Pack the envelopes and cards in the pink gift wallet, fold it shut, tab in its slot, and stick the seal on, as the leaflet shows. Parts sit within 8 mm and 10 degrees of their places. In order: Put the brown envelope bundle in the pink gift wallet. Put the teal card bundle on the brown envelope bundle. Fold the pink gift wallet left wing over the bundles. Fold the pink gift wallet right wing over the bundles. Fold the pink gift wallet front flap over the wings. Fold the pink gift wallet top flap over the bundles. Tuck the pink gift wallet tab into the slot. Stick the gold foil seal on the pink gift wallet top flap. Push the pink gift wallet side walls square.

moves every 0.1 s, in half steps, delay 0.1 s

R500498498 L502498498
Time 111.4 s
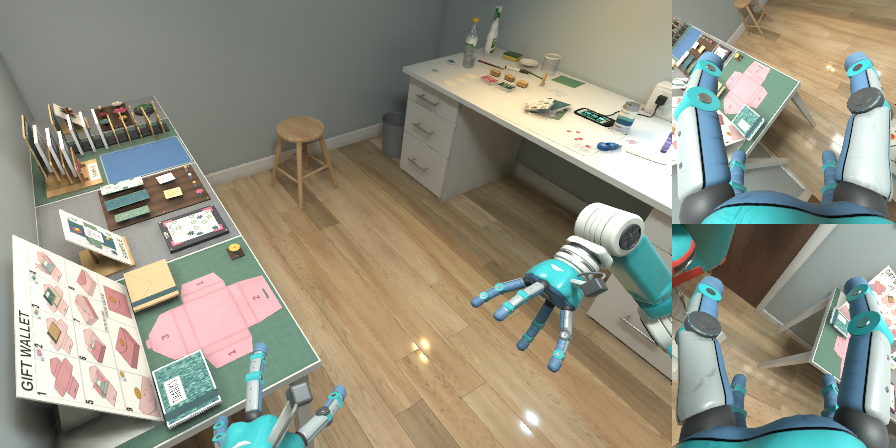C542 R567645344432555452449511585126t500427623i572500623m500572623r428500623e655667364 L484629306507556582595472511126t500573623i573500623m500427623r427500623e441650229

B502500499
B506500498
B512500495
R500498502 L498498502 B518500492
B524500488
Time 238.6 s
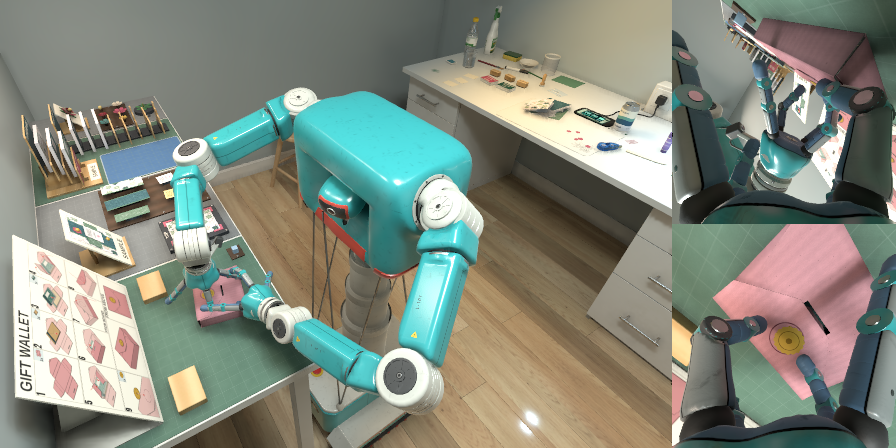C542 R418716424489597522543524413041t500473623i595500610m500527621r408500612e409657483 L439706418430523567506596473079t500546623i594500611m500453623r404500609e531674339

Rm500509505r498500498
Rr498500498
Rm500508505
hold
R502506500 L502504498i503500497
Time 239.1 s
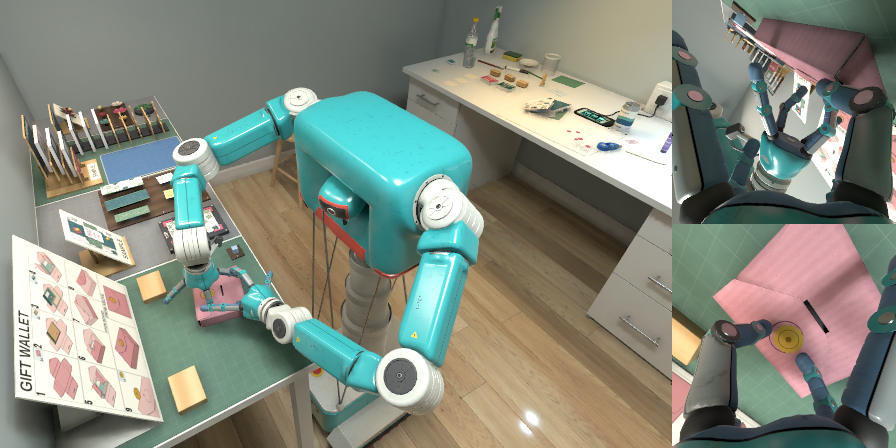C542 R418716424489597521543524413036t500476623i596500608m500526623r404500609e409657483 L439706418430523567506596473079t500546623i594500611m500453623r404500609e531674339

R501506496m500508504 L502504491
R500506490 L501504485
R499506484 L500504480t500508500
R498504482 L497504478
R498504482 L497504478
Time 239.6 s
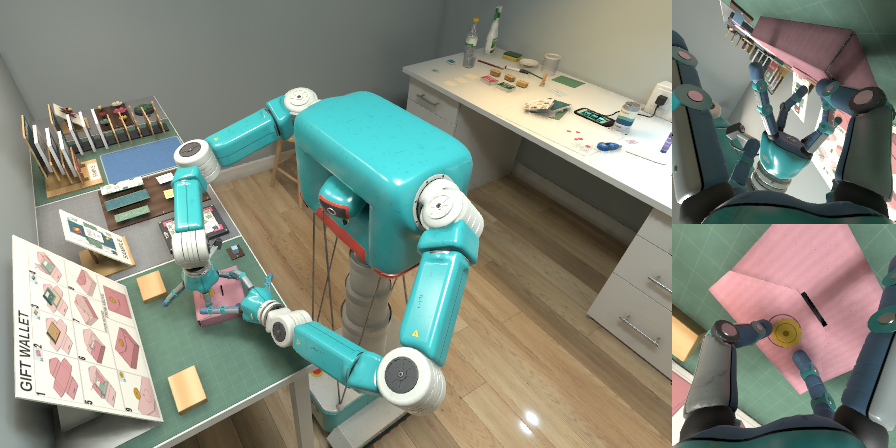C542 R418716421489597522543524413031t500476623i596500608m500521623r404500609e411657480 L439706416430523567506596473079t500546623i594500611m500453623r404500609e531671338

R499504484m500514504 L500504482
Rm500515504
hold
Rm500516504 L500502498t500506500
Rm500517504
R501500504498504498500 L501496496495504497500
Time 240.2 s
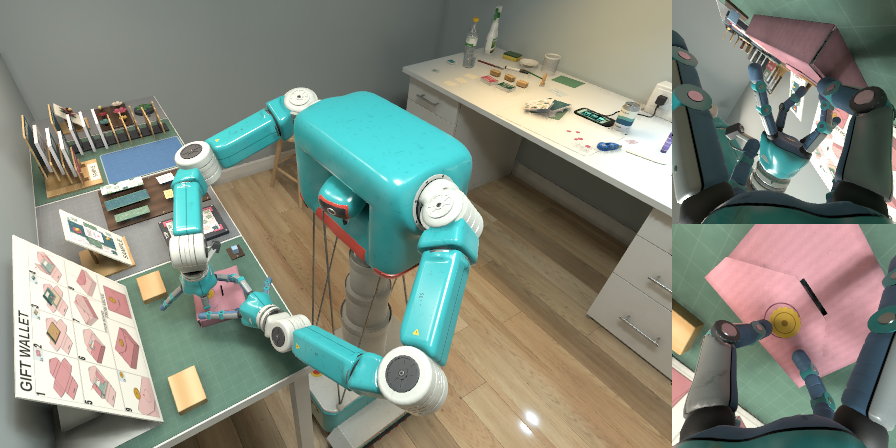C542 R418716419489597522543525413031t500476623i596500608m500521623r404500609e412657479 L439706413430524567506596473080t500547623i594500611m500453623r404500609e531669337

R502494518495514497500m500518504 L501482487486512493500
R503492530493520497500 L503466475479518488500
R502496536 L502452461476520485500t500498500e448332495
R501504533m500506501e488506521 L501444449476520485500t500495500e454324514
R501512524502502500500m500499500e492506518 L500440434476520485500t500495500e460328531
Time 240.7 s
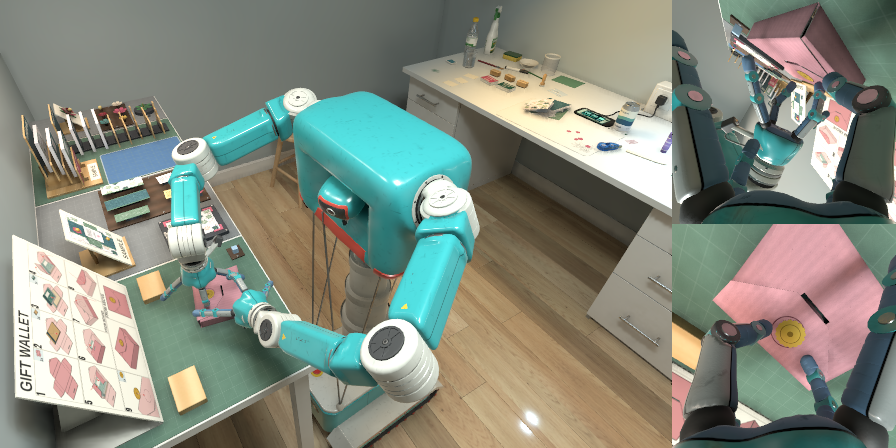C542 R417714425492598519534520408048t500476623i596500608m500537626r404500609e407657487 L440700407442540571510590457084t500551623i594500611m500453623r404500609e520635336

R500518518m500494500 L498444437479518486500t500497500e474364539
R498518521m500490499 L499468466t500498500e487428525
R497518523m500486499 Le492482510
R495516524m500484499 L498498502498500500500
R495514522m500485499 L500498502498500500500
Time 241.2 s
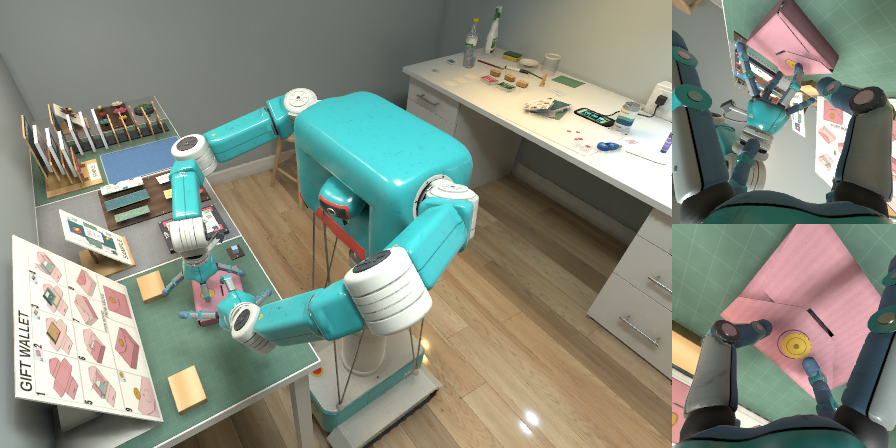C542 R417715428493598517534518408046t500476623i596500608m500535625r404500609e406657490 L440692397452552571512583446080t500547623i594500611m500453623r404500609e517616341

R493514526m500483498
R492510528m500480496
R491498523506500501500m500482496
R491486516500500498500m500488497
R491482514484500493500m500497499
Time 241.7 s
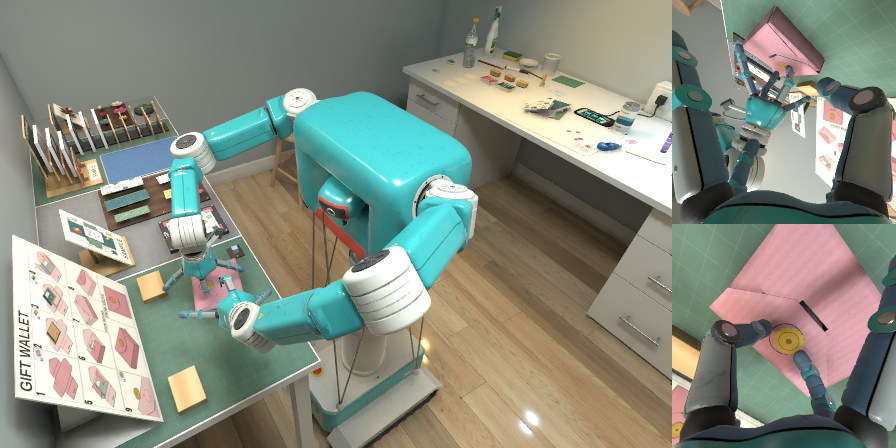C542 R415715432493598519534520408029t500476623i596500608m500518622r404500609e404657494 L439692397452553570512583446080t500547623i594500611m500453623r404500609e517616341

R490490519473500490500m500505501
R486496519469500488500m500508502
R485496518467500489500
R487494517467500489500
R488494519469500488500m500502500
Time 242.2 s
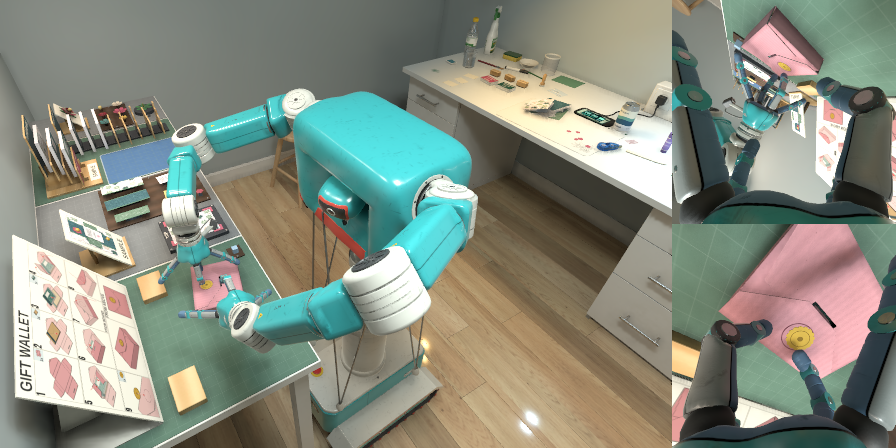C542 R412713436503600493534492406033t500476623i596500608m500522623r404500609e401660514 L440692397452553570512583446080t500547623i594500611m500453623r404500609e517616341

R488496519469500488500
R487496517467500489500
R486496519467500489500
R487496517473500490500
R494498510487500495500
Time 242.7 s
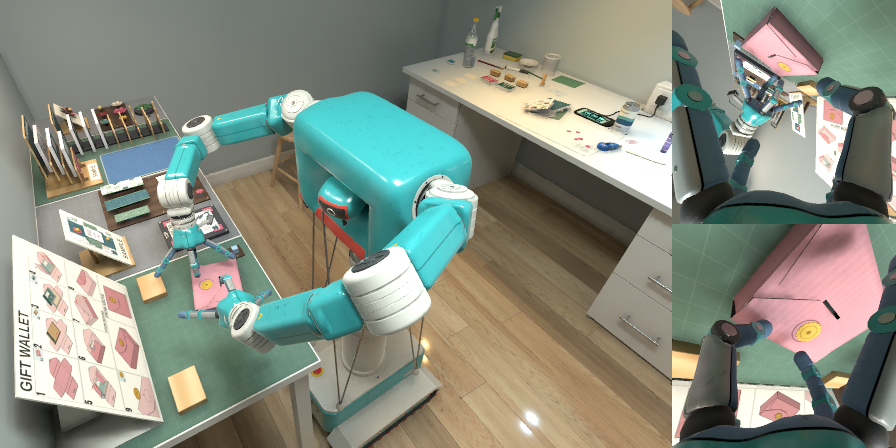C542 R408713440513592464532462413034t500476623i596500608m500524623r404500609e403664533 L440692397452553570512583446080t500547623i594500611m500453623r404500609e517616341

hold
hold
hold
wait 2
R504496501
hold
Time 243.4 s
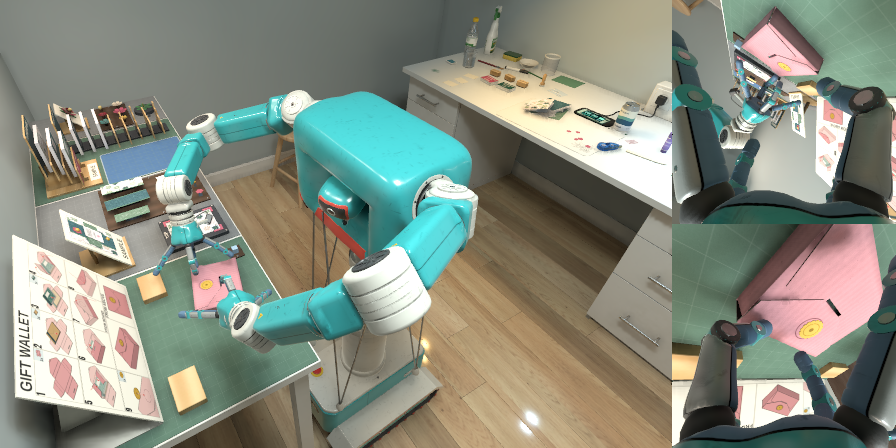C542 R408713440514591461531458415034t500476623i596500608m500524623r404500609e403664534 L440692397452553570512583446080t500547623i594500611m500453623r404500609e517616341

hold
hold
R510496526485498495500t500497500m500503500
R519496551471496490500t500496500m500504500
R528502555468494486500t500495500m500505500
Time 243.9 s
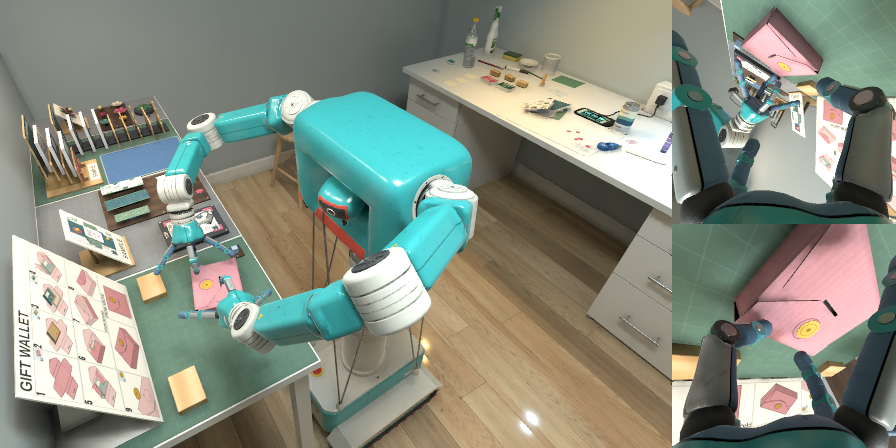C542 R409712444517587454531451418037t500475623i596500608m500525623r404500609e406665544 L440692397452553570512583446080t500547623i594500611m500453623r404500609e517616341

R536510541468494486500
R539516528468496486500t500496500m500505500
R536520525469496488500 L500498500
R527524512480498494500
R518524500 L501502504
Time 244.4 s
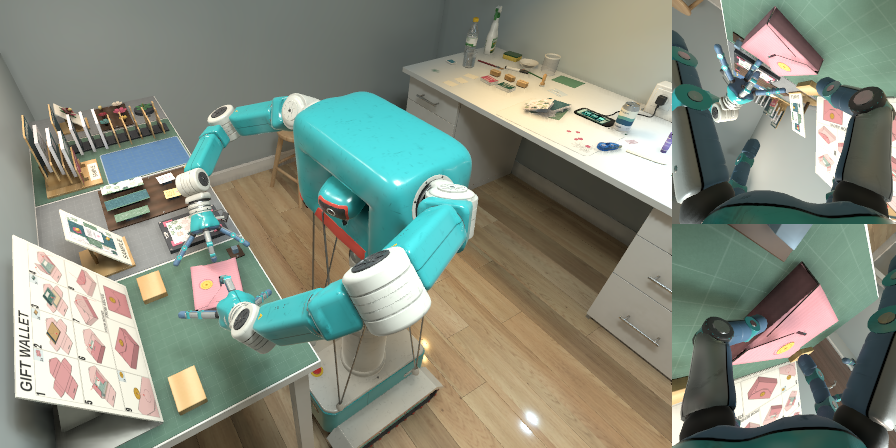C542 R418716453528568433527427437049t500469623i596500608m500531623r404500609e415671560 L439692397452553570512583446080t500547623i594500611m500453623r404500609e517616341

R510516488 L494522511
R504506483 L487542523
R503498477 L482550531
R504496472 L484548528
R504498471 L487542525
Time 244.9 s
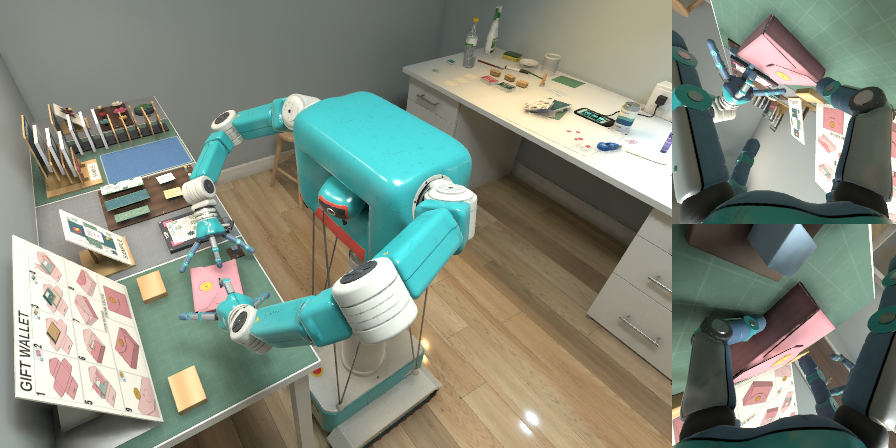C542 R420719448528568432527426438050t500469623i596500608m500532623r404500609e414675555 L436701402452553570512583446080t500547623i594500611m500453623r404500609e511626342

R503498469 L489534523
R504496471 L490528519
R504496472 L491522514
R504498479 L496512509
R503498485
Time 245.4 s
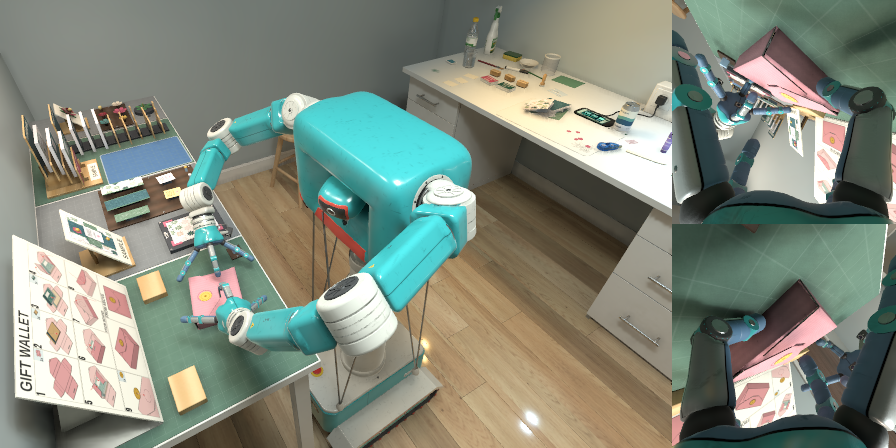C542 R421719440528568432527427438050t500468623i596500608m500532623r404500609e412677548 L433710407452553570512583446080t500547623i594500611m500453623r404500609e507634344

hold
hold
hold
L498502509
L494506518
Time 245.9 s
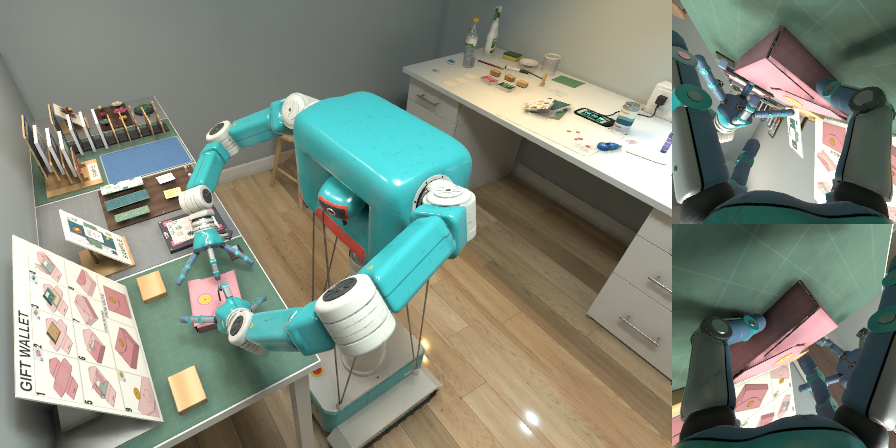C542 R421719439528568432527427438050t500468623i596500608m500532623r404500609e412678547 L433710408452553570512583446080t500547623i594500611m500453623r404500609e507634344

Rt500500499 L494506518
L497500513
L498498511
L498498509
Rt500500501
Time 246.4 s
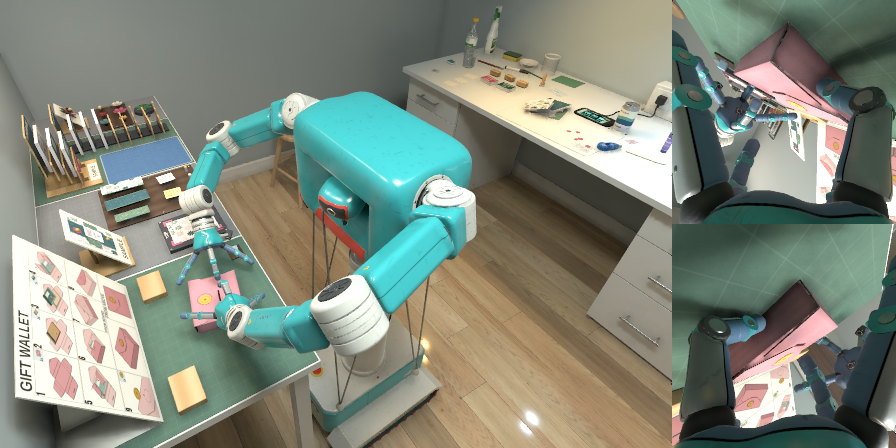C542 R421719439528568432527427438050t500468622i596500608m500532623r404500609e412678547 L432711411452553570512583446080t500547623i594500611m500453623r404500609e505636346

hold
hold
hold
R498488509 L505492493
R494476518e496478517 L508484482
R491458523e492466520 L511470475
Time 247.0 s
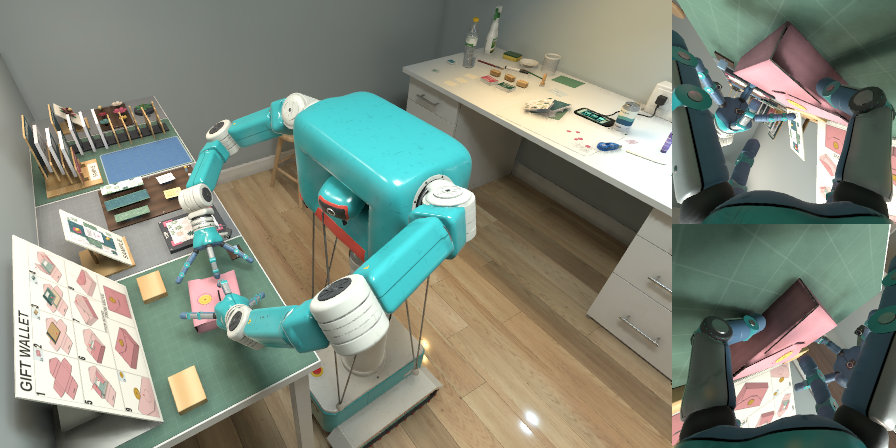C542 R420717441528568432527427438050t500468623i596500608m500532623r404500609e412676549 L432710409452553570512583446080t500547623i594500611m500453623r404500609e506634345

R490446521 L511462477
R494462511 L507472486
R499484504
L500496500
hold
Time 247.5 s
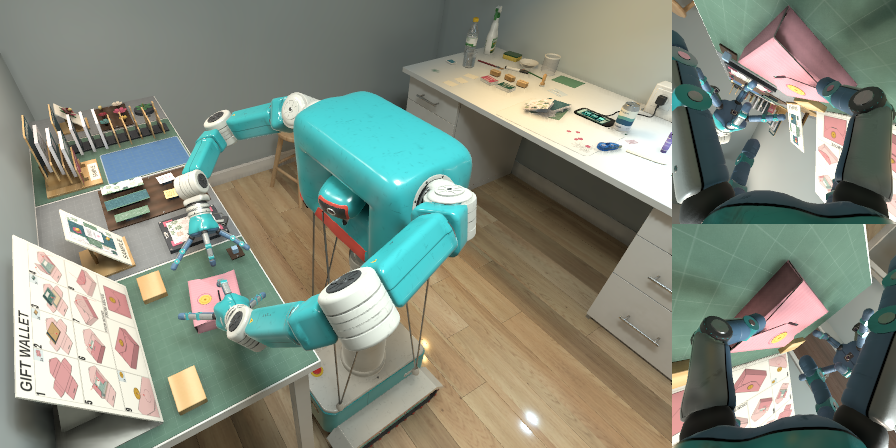C542 R419710443528568432527427438050t500468623i596500608m500532623r404500609e411671552 L433705406452553570512583446080t500547623i594500611m500453623r404500609e508629344

hold
hold
R497474513500506500500 L477496515
R491450526500510500500 L455496528
R486442540500512500500 L455500530
R486446546500512498500 L468508521
